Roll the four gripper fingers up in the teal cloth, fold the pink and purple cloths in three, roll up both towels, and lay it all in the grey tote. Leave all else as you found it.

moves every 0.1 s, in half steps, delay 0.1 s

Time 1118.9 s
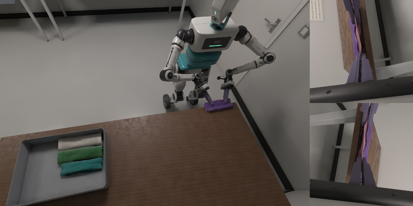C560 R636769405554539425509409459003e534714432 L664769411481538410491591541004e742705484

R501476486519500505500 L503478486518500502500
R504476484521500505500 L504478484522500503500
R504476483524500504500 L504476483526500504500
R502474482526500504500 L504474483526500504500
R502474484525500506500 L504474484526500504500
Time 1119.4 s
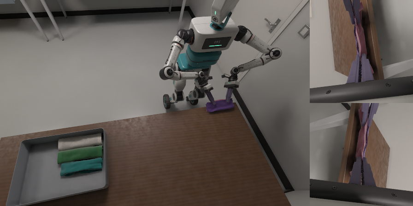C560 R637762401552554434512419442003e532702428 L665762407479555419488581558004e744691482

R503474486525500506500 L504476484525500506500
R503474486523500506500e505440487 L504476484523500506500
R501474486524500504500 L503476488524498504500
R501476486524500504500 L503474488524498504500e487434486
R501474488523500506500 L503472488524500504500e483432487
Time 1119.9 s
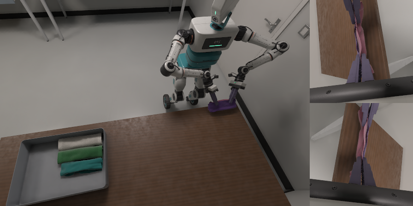C560 R638755397549570449515435426003e532687425 L666755403476570433484565574004e743674479

R501472488523500506500 L505474489524500504500e485442492
R501472488523500506500 L505472489524500504500e487458495
R501472490523500506500 L504472491524500504500e485462494
R500472492521502505500 L502474490521498505500e485462494
R501482496514500503500 L501484494514498503500
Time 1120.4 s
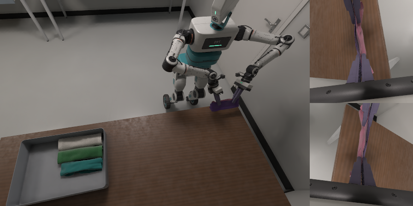C560 R639747394546582465518453414003e535676424 L667747399472582449482547586004e739662477

hold
R500500500500500500500
hold
hold
hold
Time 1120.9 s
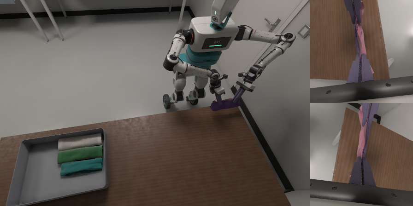C560 R639746393545583468519456412003e535675424 L667746399471583452481544588004e738661477

L500500502
hold
hold
L502500500
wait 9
R500482492502500500500 L502482492502500499500
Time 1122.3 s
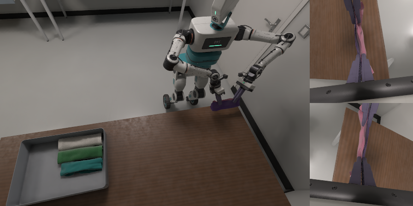C560 R639746393545583468519456412003e535675424 L667746399471583452481544588004e739661477

R502462484504500501500 L504464484504500499500
R502456482506500501500 L504458483506500501500
R504458484506500501500 L504458483506500501500
R502456482506500501500 L504456483506500501500
R502456482506500501500 L504456483506500501500e492484498
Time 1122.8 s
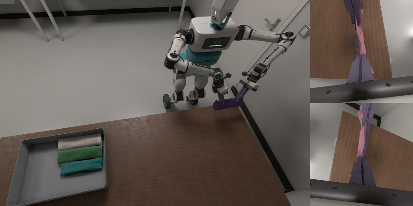C560 R640736389544585471519460410003e537670424 L668736395471585456481540590004e737658477

R502456482506500501500 L504458483506500500500
R502456482506500501500 L504458483506500500500
R502458482506502501500 L504458483
R504460483504502501500e512480501 L504460483504500501500
R502476490502500500500e510484501 L502474490
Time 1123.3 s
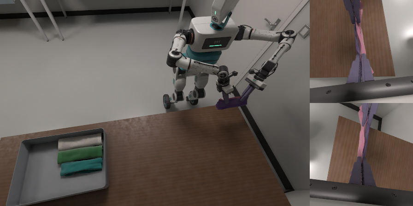C560 R641724384543587476519465408003e540666424 L669724390470587460481535592004e735655476

hold
R498500500 L500500500
hold
hold
hold
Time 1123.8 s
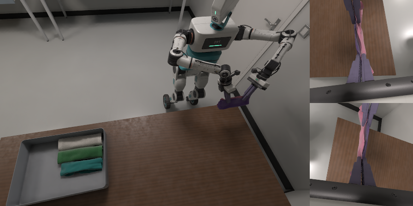C560 R641722384544587476519465408003e540665424 L669722390469587461481535592004e735654475

hold
B500500499
B499500497
B499500495
B499500493
B499500490
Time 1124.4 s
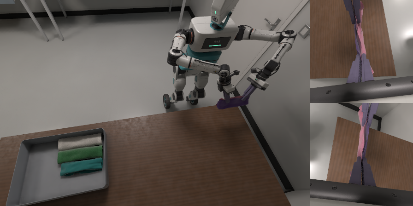C560 R639722384543587476518465408003e539665425 L667722389469587461482535592004e734654474

B498500488
B498500487
B498500487
B498500485
B497500484
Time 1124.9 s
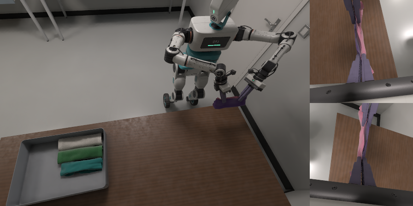C560 R632722384542587474513465407003e534665431 L660722388467587463487535593004e731654469

B497500483
B498500483
B498500483
B497500484
B497500485
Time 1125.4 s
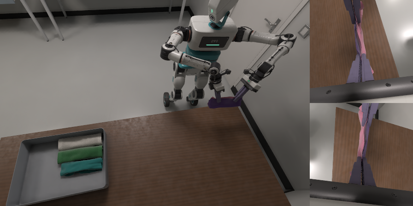C560 R622722384540587471507465406003e528665438 L651722387465587465493535594004e727654463

B498500485
B498500486
B498500488
B498500489
B499500491
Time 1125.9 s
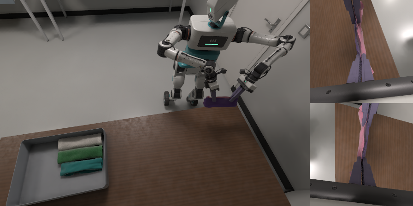C560 R615722386539587469502465406003e524665443 L644722386463587467498535594004e724654459

B499500493
B499500495
hold
B500500499
B500500498
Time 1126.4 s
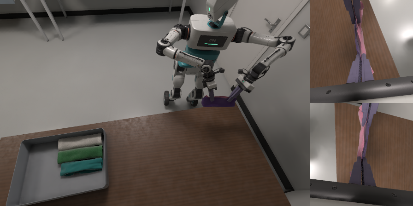C560 R613722386538587468501465406003e522665445 L642722386462587468499535594004e723654458

B500500496
B499500494
B499500492
B498500490
B498500488
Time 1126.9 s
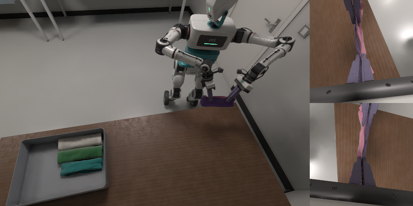C560 R609722387537587467498465406003e520665448 L638722386462587469501535594004e721654455

B498500486
B498500485
B498500485
B497500484
B497500483
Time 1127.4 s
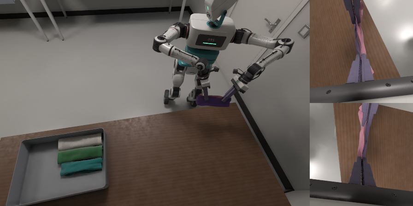C560 R601722388535587465493465406003e516665455 L630722386460587471507535594004e717654451

B497500483
B498500483
B498500484
B498500485
B497500486
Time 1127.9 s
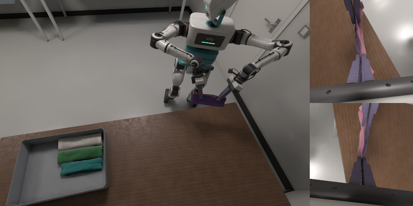C560 R593722391533587463487465407003e512665463 L621722387458587473513535593004e712654446

B498500486
B498500488
B499500490
B499500492
B499500494
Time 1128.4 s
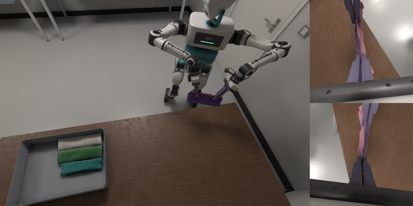C560 R587722393532587462483465408003e509665468 L615722388457587475517535592004e708654443

B499500496
hold
B500500499
B500500497
B499500495
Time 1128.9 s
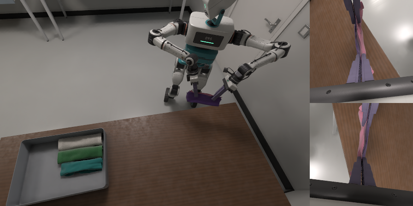C560 R586722394531587461482465408003e508665470 L614722388457587476518535592004e708654442

B499500493
B498500491
B498500489
B498500488
B498500486
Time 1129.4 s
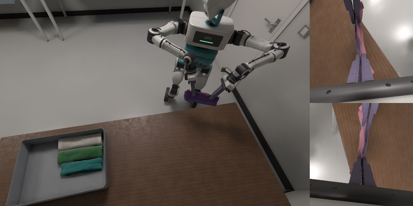C560 R581722396530587460479465409003e506665474 L609722389456587477521535591004e704654440

B498500485
B498500484
B498501484
B497501483
B497500483
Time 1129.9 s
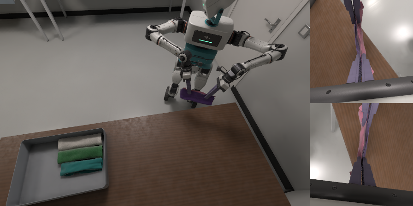C560 R573722399527587459473465410003e504665483 L601722391455587480527535590004e699654436

B497499483
B498500484
B498500485
B498500486
B498500487
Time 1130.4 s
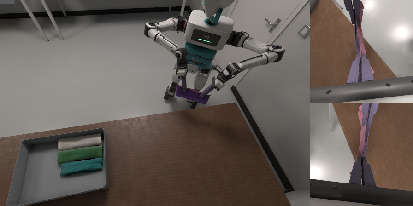C560 R565722404525587457468465412003e501665491 L592722394453587483532535588004e693654432

B498500489
B498500491
B499500493
B499500494
hold
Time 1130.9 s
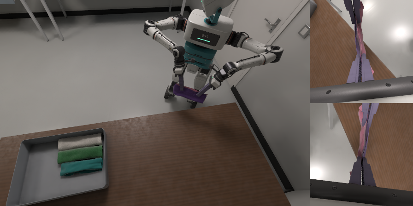C560 R561722406523587456465465413003e500665495 L588722395453587484535535587004e690654430

B500500499
B500500499
B500500496
B499500494
B499500492
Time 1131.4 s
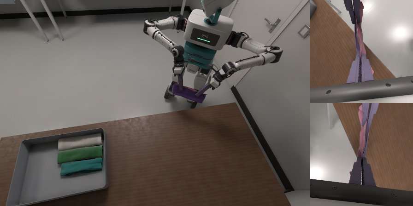C560 R560722407523587456464466413003e500665497 L586722396453587485536535587004e689654430

B498500491
B498500489
B498500487
B498500486
B498500485
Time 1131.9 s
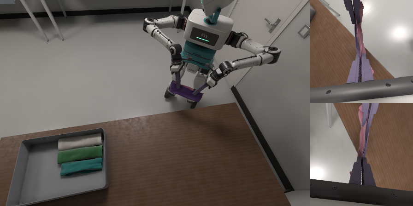C560 R555722411521587455460465415003e499665503 L581722398452587487540535585004e685654428

B498500484
B497500483
B497500483
B497500483
B498500484
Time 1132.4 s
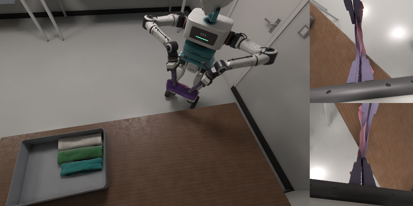C560 R548722416518587454455465418003e497665512 L573722403451587490545535582004e678654425

B498500484
B498500485
B498500486
B498500488
B498500489
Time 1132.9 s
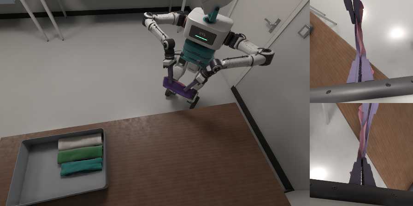C560 R541722421515587453450465420003e497665520 L566722406451587493550535580004e673654423

B498500491
B499500493
B499500495
B500500497
B500500498
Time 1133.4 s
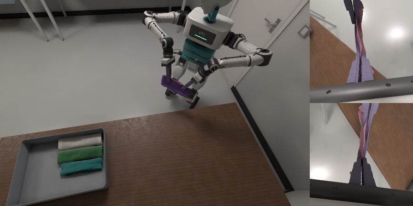C560 R539722424514587452448465422003e497665524 L563722408451587494552535578004e670654422

B500500498
B499500497
B499500495
B499500492
B499500490
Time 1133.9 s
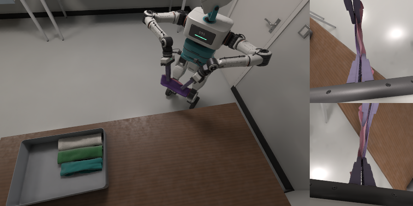C560 R537722426513587452447465423003e497665526 L561722409451587495553535577004e668654421

B498500488
B498500487
B498500486
B498500485
B497501484
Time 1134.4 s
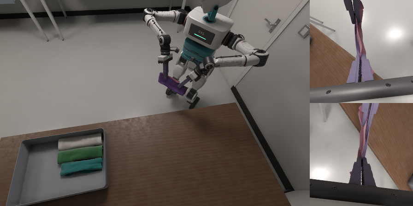C560 R532722431511587452443466425003e497665533 L555722413450587497557535575004e663654420

B497501483
B497500483
B498499483
B498500484
B498500484
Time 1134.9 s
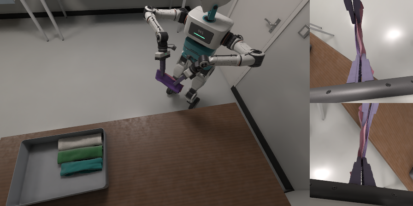C560 R526722438508587451438466429003e498665542 L548722419450587501562535571004e656654419

B497500485
B498500486
B498500488
B498500489
B498500491
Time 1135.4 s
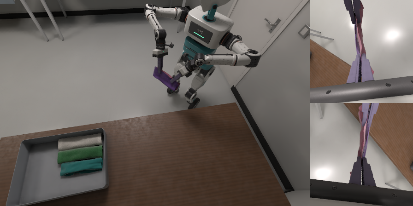C560 R522722444505587451435466432003e499665549 L543722424451587503565535568004e651654418

B499500493
B500500495
hold
B500500499
B499500498
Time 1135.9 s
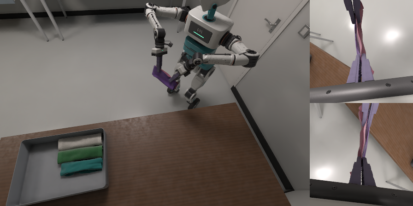C560 R521722445504587451434466433003e499665552 L541722425451587504566535567004e649654418

B499500496
B499500494
B499500492
B499500490
B498500489
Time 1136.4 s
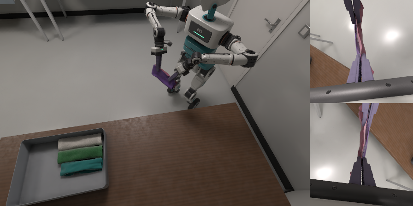C560 R519722448503587451432466435003e500665555 L538722428451587505568535565004e646654417

B498500487
B498500486
B498500485
B497500484
B497500483
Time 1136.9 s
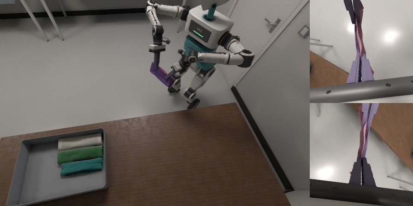C560 R515722455500587451429466439003e502665563 L533722433451587508571535561004e640654417

B497500483
B498500483
B498500483
B498500484
B497500485
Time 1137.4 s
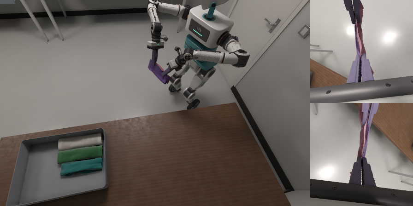C560 R510722463497587451425466444003e504665571 L527722440452587511575535556004e633654417

B497500487
B498500488
B499500489
B499500491
B499500493
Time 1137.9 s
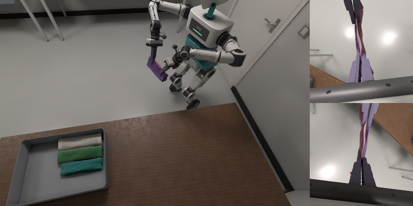C560 R507722469495587451422466447003e506665577 L524722445452587513578535553004e628654418

B499500495
hold
hold
B500500498
B499500496
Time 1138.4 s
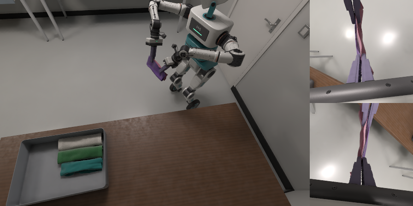C560 R507722471494587451422466448003e507665579 L523722447452587514578535552004e627654418

B499500494
B499500492
B499500489
B498500488
B498500487
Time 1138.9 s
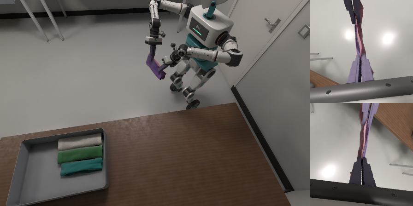C560 R505722475493587451420466451003e509665583 L520722451453587515580535549004e623654418

B498500485
B497500484
B497500484
B497500484
B498500483
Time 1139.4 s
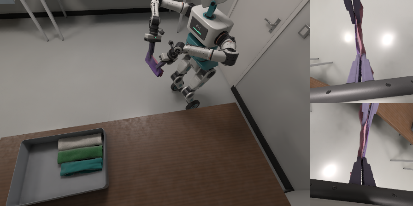C560 R502722483490587452417465456003e513665591 L516722458454587518583535544004e617654419

B498501483
B498501484
B497500485
B497499486
B498500487
